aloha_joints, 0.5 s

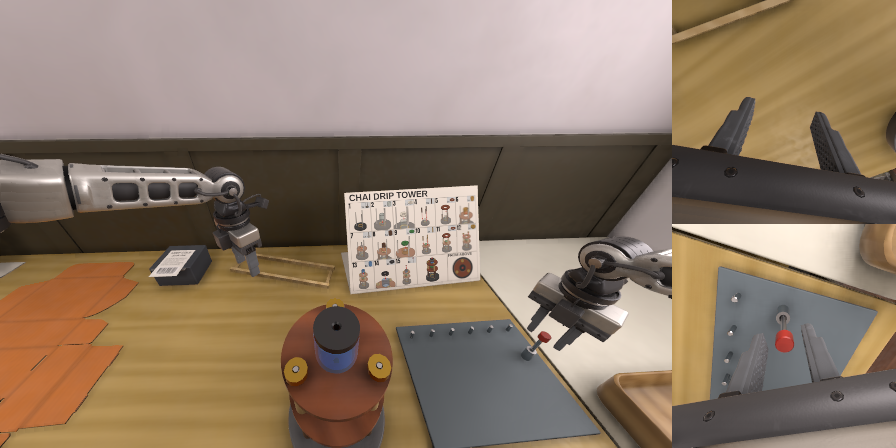R joints 96 56 -117 85 -85 69 -107, 479 -350 101, 0 0 -100, -71 -71 0, 36. L joints 105 54 -119 90 -81 74 2, 480 320 161, 0 0 -100, -50 -87 0, 58. Torso joints 451. Base. Camera 127 19 545, 82 18 -54, 21 -98 0
[1.840, 0.947, -2.070, 1.575, -1.410, 1.289, 0.043, 0.52, 1.670, 0.971, -2.037, 1.489, -1.480, 1.196, -1.867, 0.32, 0.451, 0.000, 0.000, 0.000]

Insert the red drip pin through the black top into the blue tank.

[1.840, 0.948, -2.070, 1.576, -1.410, 1.289, 0.043, 0.52, 1.682, 0.977, -2.032, 1.496, -1.477, 1.210, -1.866, 0.09, 0.451, 0.000, 0.000, 0.000]
